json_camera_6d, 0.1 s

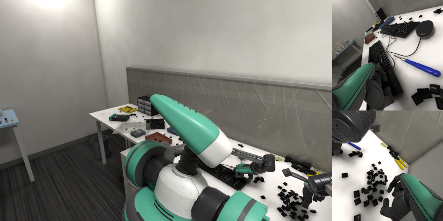R 587 391 728, 2 94 34, 64 -27 72, 10, tips 18 29 107, 17 65 108, 7 43 74, -10 40 66, -22 39 59. L 423 389 966, -1 91 40, 65 31 -69, 8, tips 17 -31 104, 18 -63 106, 7 -45 64, -10 -42 57, -22 -41 52. Base. Camera 702, -1 -94 -33
{"right": {"position": [0.587, 0.391, 0.728], "rotation": [-0.772, -0.204, 0.602, 0.635, -0.274, 0.722], "gripper": 0.010, "thumb": [0.018, 0.029, 0.107], "index": [0.017, 0.065, 0.108], "middle": [0.007, 0.043, 0.074], "ring": [-0.010, 0.040, 0.066], "little": [-0.022, 0.039, 0.059]}, "left": {"position": [0.423, 0.389, 0.966], "rotation": [0.759, -0.253, 0.600, 0.651, 0.314, -0.691], "gripper": 0.008, "thumb": [0.017, -0.031, 0.104], "index": [0.018, -0.063, 0.106], "middle": [0.007, -0.045, 0.064], "ring": [-0.010, -0.042, 0.057], "little": [-0.022, -0.041, 0.052]}, "base": [0.000, 0.000, 0.000]}

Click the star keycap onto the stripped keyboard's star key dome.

{"right": {"position": [0.587, 0.391, 0.728], "rotation": [-0.772, -0.204, 0.602, 0.635, -0.273, 0.723], "gripper": 0.010, "thumb": [0.017, 0.029, 0.107], "index": [0.018, 0.064, 0.108], "middle": [0.007, 0.044, 0.074], "ring": [-0.010, 0.040, 0.066], "little": [-0.021, 0.039, 0.059]}, "left": {"position": [0.423, 0.391, 0.967], "rotation": [0.759, -0.252, 0.600, 0.651, 0.315, -0.691], "gripper": 0.011, "thumb": [0.017, -0.029, 0.106], "index": [0.017, -0.064, 0.108], "middle": [0.007, -0.045, 0.064], "ring": [-0.010, -0.042, 0.057], "little": [-0.021, -0.041, 0.052]}, "base": [0.000, 0.000, 0.000]}
